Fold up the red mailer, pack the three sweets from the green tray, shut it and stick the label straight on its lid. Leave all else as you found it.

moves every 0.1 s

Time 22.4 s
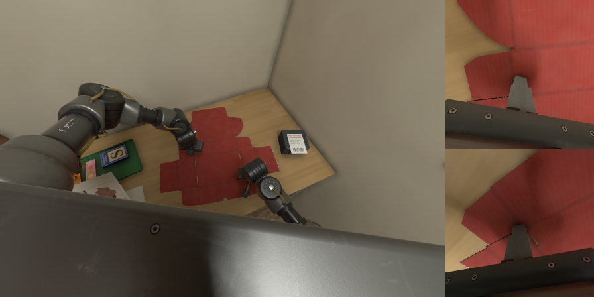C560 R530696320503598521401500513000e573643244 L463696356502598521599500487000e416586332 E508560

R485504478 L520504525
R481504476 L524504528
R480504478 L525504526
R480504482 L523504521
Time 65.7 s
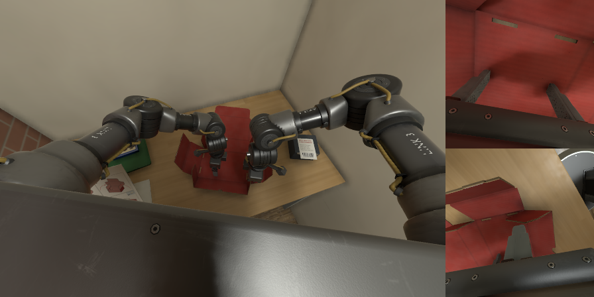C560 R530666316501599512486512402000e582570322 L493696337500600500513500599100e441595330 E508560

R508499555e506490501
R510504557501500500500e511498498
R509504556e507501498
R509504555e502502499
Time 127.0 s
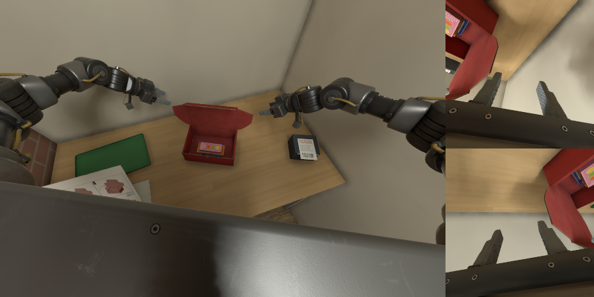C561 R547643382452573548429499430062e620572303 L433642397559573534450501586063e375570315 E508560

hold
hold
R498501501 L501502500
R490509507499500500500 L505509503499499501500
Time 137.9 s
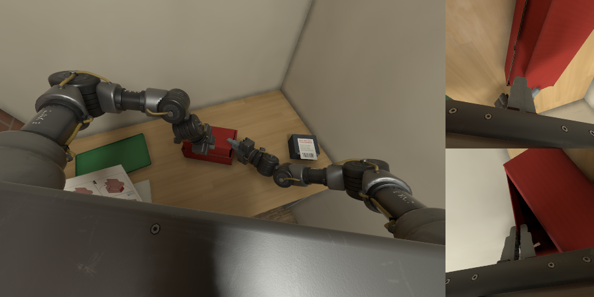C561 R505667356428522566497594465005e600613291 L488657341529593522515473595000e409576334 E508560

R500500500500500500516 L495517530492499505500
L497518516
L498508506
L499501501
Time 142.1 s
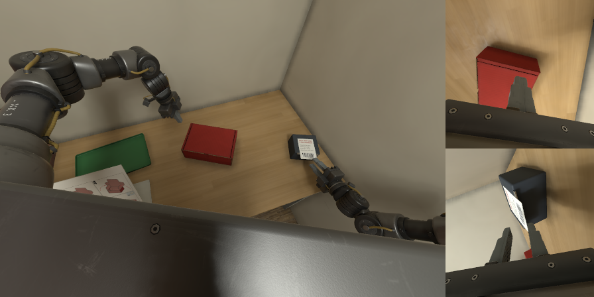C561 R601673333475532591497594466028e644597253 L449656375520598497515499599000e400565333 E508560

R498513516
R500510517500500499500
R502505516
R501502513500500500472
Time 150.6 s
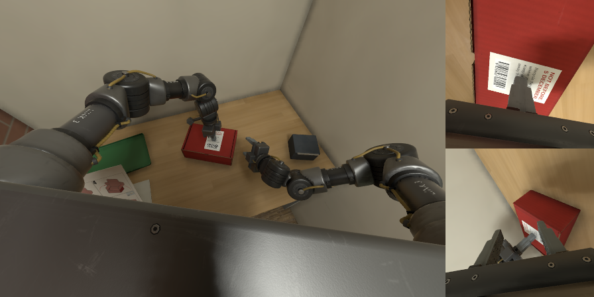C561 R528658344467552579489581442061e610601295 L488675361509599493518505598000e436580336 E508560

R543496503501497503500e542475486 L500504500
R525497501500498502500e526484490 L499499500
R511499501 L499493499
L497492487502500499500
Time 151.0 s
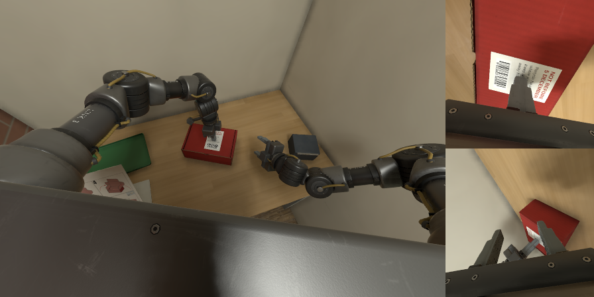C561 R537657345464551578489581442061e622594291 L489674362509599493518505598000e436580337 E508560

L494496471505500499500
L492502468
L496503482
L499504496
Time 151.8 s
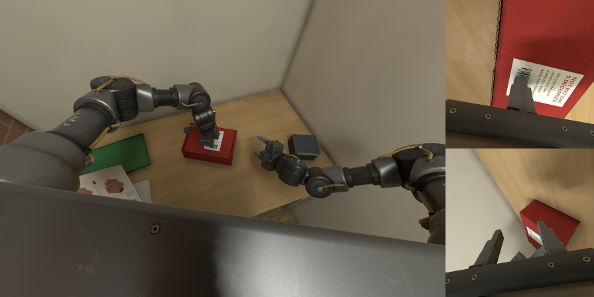C561 R537657345464551578489581442061e622594291 L487675352510599498518500598000e427583335 E508560

hold
hold
L499496499
L497487500500500500540
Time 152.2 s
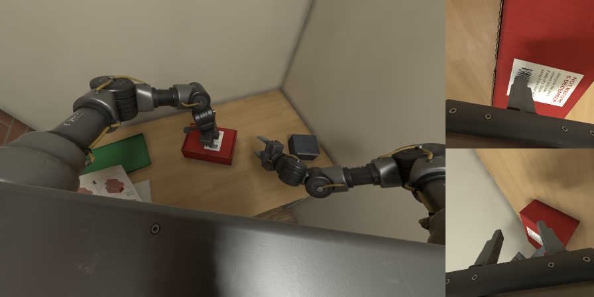C561 R537657345464551578489581442061e622594291 L487675352510599498518500598000e427582335 E508560

L486474503500500499540
L472466507500500499540
L455468511499500498540
L444475513499500498529
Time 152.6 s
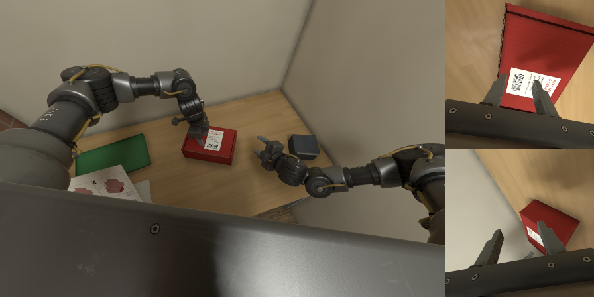C561 R537657345464551578489581442061e622594291 L477664355512599498519500598045e416575335 E508560

L436481515499500498500e445479489
L435481515499500498500
L436481515499500497500
L439480514
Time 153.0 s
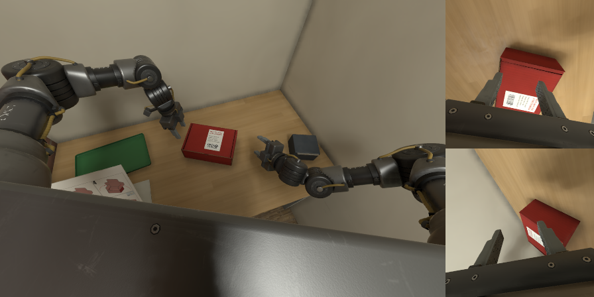C561 R537657345464551578489581442061e622594291 L449655361516599497518500598060e395568330 E508560

L447483513500500498500
L458487510
L475493506
hold
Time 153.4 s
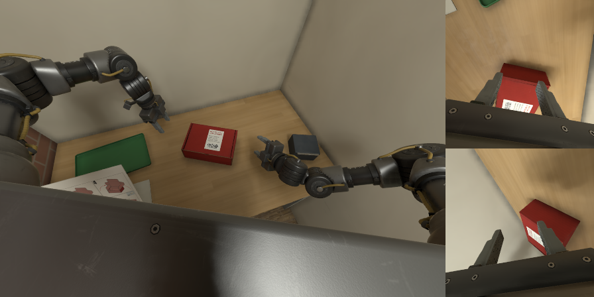C561 R537657345464551578489581442061e622594291 L435651364517598497519500598060e384563324 E508560

L500499501500500500500
hold
hold
hold
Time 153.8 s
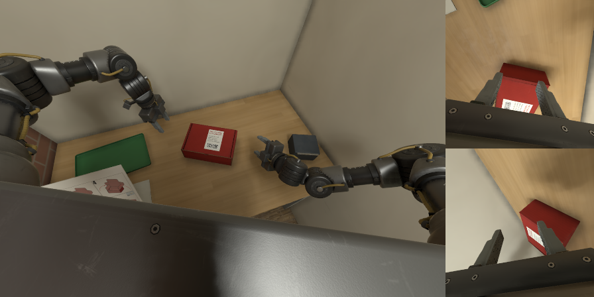C561 R537657345464551578489581442061e622594291 L434651364517598497518500598060e384563324 E508560

hold
hold
L501500499
hold
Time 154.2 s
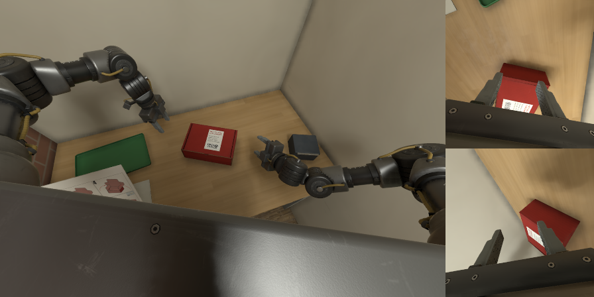C561 R537657345464551578489581442061e622594291 L435651364517598497518500598060e384563324 E508560

hold
hold
hold
hold
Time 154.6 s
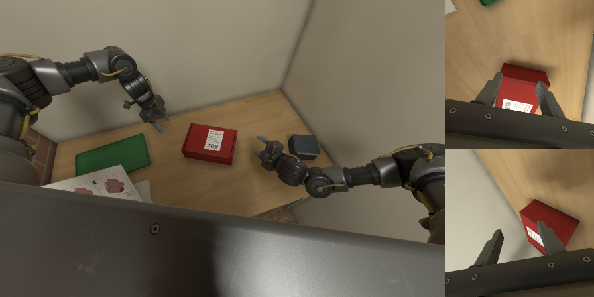C561 R537657345464551578489581442061e622594291 L435651364517598497518500598060e384563324 E508560

hold
hold
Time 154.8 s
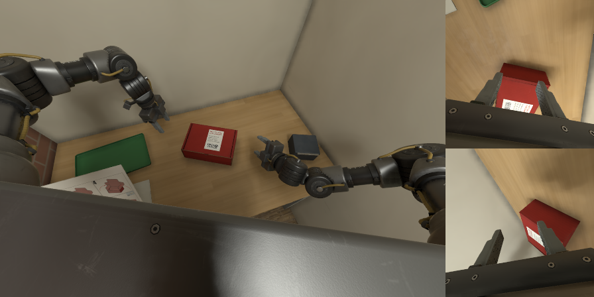C561 R537657345464551578489581442061e622594291 L435651364517598497518500598060e384563324 E508560

hold
hold
hold
hold
hold
hold
L500500500
done
